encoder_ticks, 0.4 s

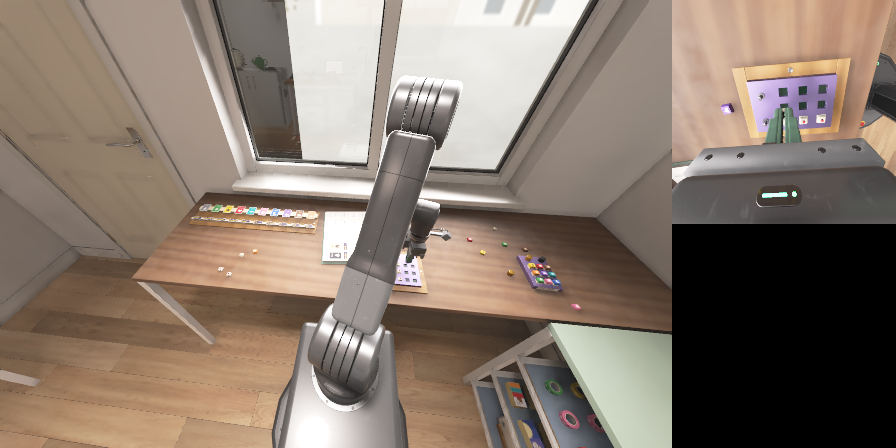R joints 21 46 100 -1 34 70, 445 -216 61, -1 0 -100, -100 0 1, 3. Torso joints 434. Base. Camera -87 7 739, 71 7 -70, 10 -100 0
2282,2568,3185,2040,2440,2846,3,434,0,0,2048

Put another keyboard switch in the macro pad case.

2279,2567,3188,2040,2439,2849,0,434,0,0,2048
